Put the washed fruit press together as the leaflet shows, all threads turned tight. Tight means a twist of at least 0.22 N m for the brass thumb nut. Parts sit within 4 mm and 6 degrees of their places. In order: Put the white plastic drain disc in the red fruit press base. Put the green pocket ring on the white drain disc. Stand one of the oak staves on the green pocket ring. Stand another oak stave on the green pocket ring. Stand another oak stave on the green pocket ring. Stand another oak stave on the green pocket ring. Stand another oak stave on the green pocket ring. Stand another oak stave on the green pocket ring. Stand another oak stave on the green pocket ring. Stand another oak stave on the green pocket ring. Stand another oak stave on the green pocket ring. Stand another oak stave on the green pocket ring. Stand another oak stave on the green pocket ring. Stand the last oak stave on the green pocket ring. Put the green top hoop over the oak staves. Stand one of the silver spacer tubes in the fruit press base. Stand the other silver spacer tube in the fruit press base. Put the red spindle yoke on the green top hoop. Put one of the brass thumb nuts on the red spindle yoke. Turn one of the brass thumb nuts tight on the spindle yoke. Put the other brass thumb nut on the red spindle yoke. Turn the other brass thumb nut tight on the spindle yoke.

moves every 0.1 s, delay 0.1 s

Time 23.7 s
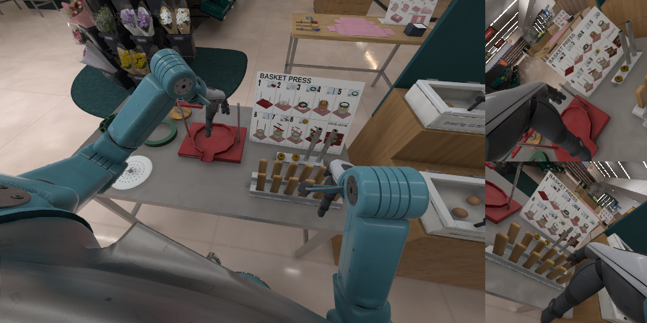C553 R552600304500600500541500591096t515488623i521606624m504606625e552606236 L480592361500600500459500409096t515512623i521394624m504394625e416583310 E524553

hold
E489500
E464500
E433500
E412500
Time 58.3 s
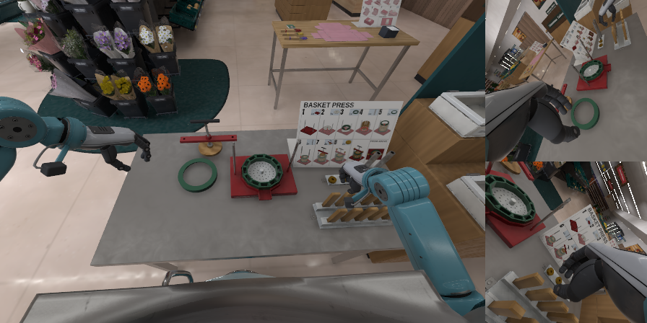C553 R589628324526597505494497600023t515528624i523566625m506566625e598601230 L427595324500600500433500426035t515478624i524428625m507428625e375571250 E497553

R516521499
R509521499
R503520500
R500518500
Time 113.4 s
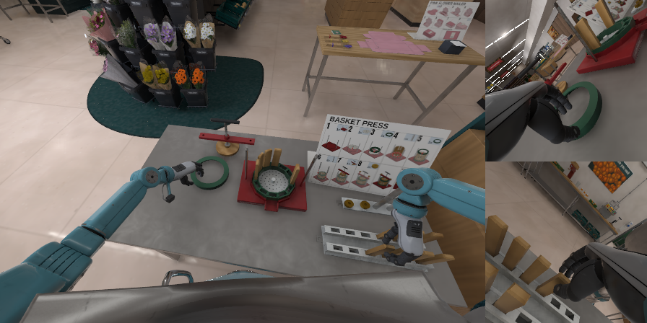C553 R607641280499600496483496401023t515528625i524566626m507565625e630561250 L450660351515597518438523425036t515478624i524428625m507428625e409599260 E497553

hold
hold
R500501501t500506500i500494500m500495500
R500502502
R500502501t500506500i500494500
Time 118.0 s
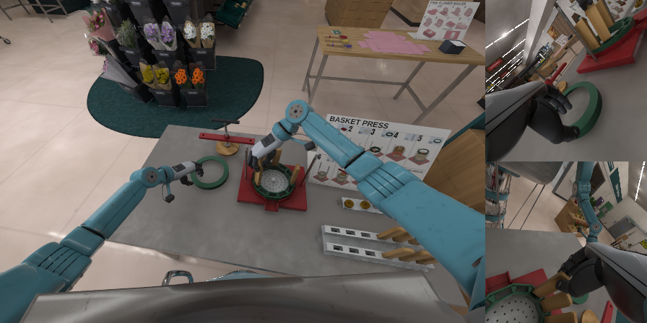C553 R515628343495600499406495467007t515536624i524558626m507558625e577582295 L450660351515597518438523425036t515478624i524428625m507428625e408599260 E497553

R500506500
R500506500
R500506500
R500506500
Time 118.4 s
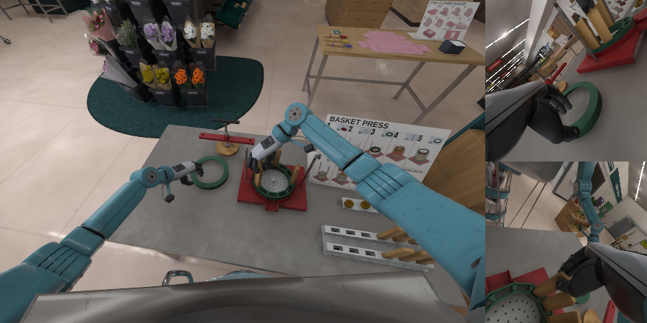C553 R515630343495600499406495467007t515536624i524558626m507558625e576582295 L450660351515597518438523425036t515478624i524428625m507428625e408599260 E497553

R500505500
R500505500
R500506500
R500506500
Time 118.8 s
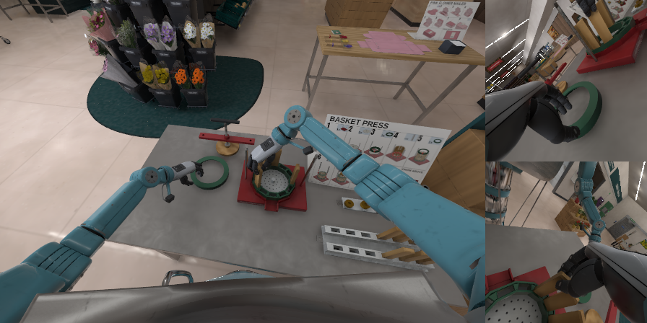C553 R515632343495600499406495467007t515536624i524558626m507558625e575583295 L450660351515597518438523425036t515478624i524428625m507428625e408599260 E497553

R500506500
R499505500
R499504500
R500502500
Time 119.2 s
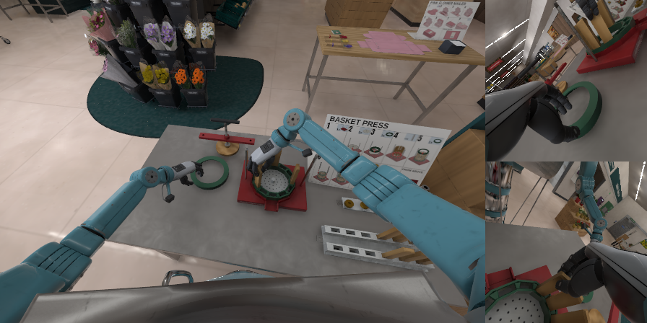C553 R515635343495600499406495467007t515536624i524558626m507558625e574583294 L450660351515597518438523425036t515478624i524428625m507428625e408599260 E497553

hold
R500500500
R500500500
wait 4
R501500500t501509497i499495498m499496498
R501499500t500501500i500499500m500499500
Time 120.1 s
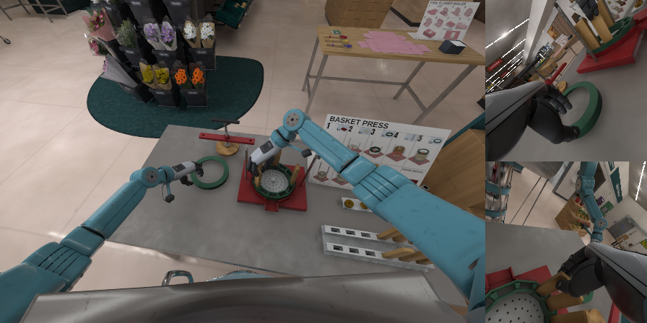C553 R515635343495600499406495467007t515536624i524558626m507558625e575583294 L450660351515597518438523425036t515478624i524428625m507428625e408599260 E497553

Rt500499500i500501500m500501500
Rt500499500i500502500m500502500
Rt500498500i500502500m500502500
R499498500t500498500i500503500m500503500
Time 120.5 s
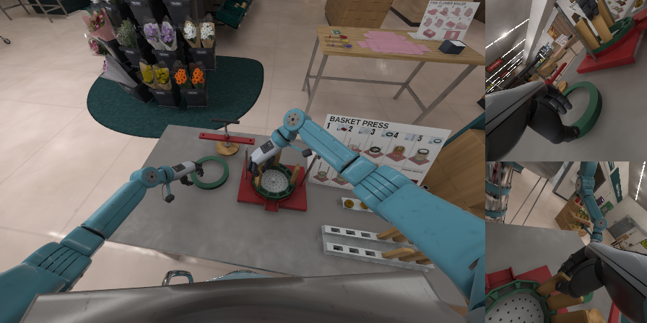C553 R515634343495600499406495467011t515534625i524560626m507561625e575583294 L450660351515597518438523425036t515478624i524428625m507428625e408599260 E497553

R500489500t500495500i500505500m500505500
R501479499m500504500
R503478498500497500500m500502500
R508483496500493500500
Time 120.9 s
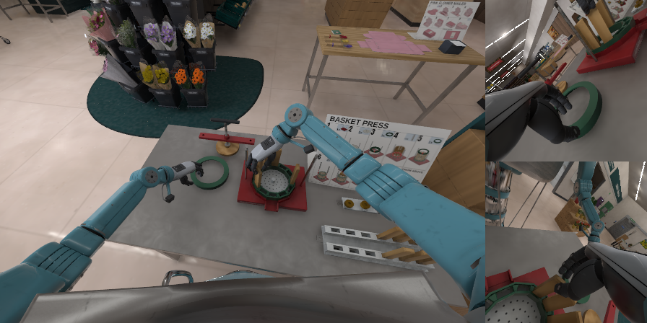C553 R516628342495600499406495465020t515529625i524565626m507565625e577582295 L450659351515597518438523425036t515478624i524428625m507428625e408599260 E497553

R523488489500488500500t500499500i500501500m500501500
R538492481500485500500
R547496476499484500500
R550499475499485499500
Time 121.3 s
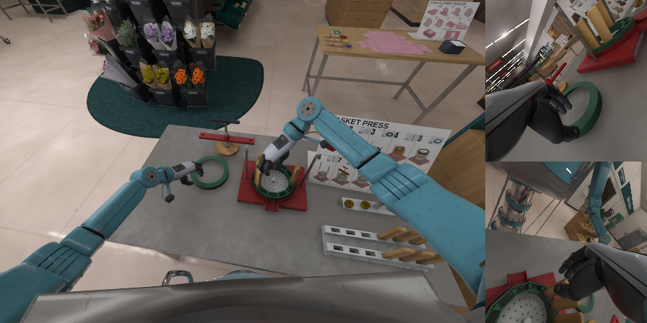C553 R529624336495600499415495448022t515529625i524565626m507566625e586581292 L450659351515597518438523425036t515478624i524428625m507428625e408599260 E497553

R551500475499486499500
R551501475499486500500
R551501475500487500500
R551502476500488500500e534490479
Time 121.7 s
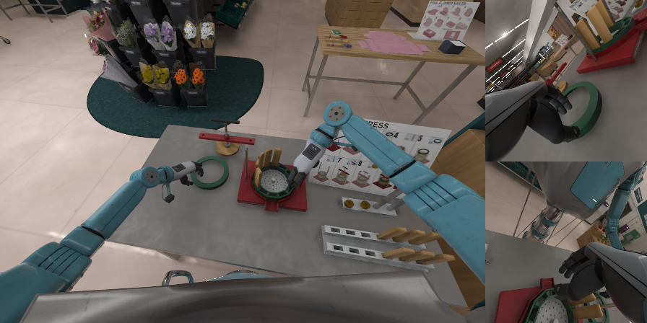C553 R551624325496600498427496432022t515529625i524565626m507566625e601579284 L450660351515597518438523425036t515478624i524428625m507428625e408599260 E497553

R552502477499489499500e535482481
R552502477499490499500e533480480
R552503478499490500500
R552504478499491500500
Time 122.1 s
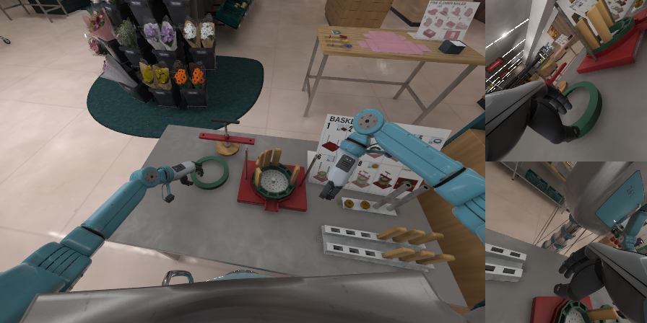C553 R573625315497600497438496421022t515528625i524566626m507566625e614572275 L450660351515597518438523425036t515478624i524428625m507428625e408599260 E497553

R552504478500491500500
R551504478500490499500
R551505478500488499500
R551506477500487499500
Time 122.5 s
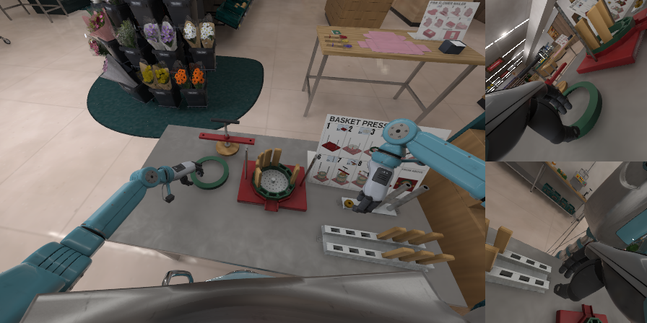C553 R595627306498600497451496413022t515528625i524566626m507566625e623566266 L450660351515597518438523425036t515478624i524428625m507428625e409599260 E497553

R551507476500486500500
R550508476500485500500
R546510478500484499500
R540512481500484499500
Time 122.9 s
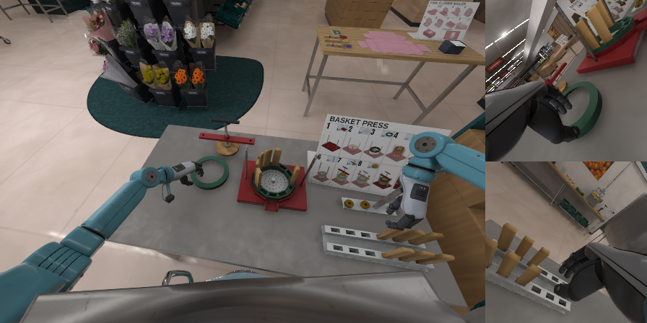C553 R616630296498600497471496404022t515528625i524566626m507566625e629559258 L450660351515597518438523425036t515478624i524428625m507428625e408599260 E497553

R525515488500488499500
R512518494500492499500
R503520498
R500520500
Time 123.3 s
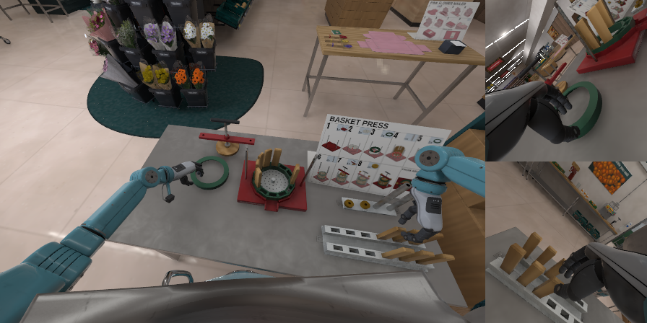C553 R623637292499600496483496401022t515528625i524566626m507566625e629560257 L450660351515597518438523425036t515478624i524428625m507428625e409599260 E497553

R499513500
hold
hold
hold
R500501501t501506500i500494500m500495500
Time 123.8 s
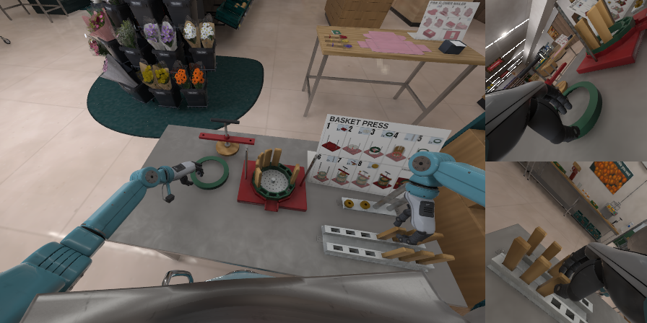C553 R623641292500600497483497401022t515528625i524566626m507566625e628562258 L450660351515597518438523425036t515478624i524428625m507428625e409599260 E497553

R499503502
Rt500506500i500493500m500495500
Rt500506500i500493500m500495500
R500500500t500505500i500493500m500495500
